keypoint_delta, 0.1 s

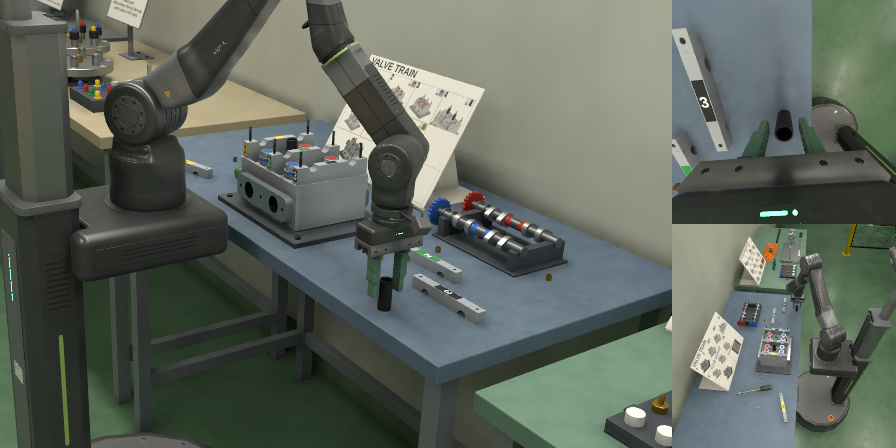R 120 653 1399, 0 100 0, -82 0 -57, 42. Base. Camera 695, 2 36 93, 100 -5 0

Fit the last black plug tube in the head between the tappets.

R500500500467499477533499523 B500500500
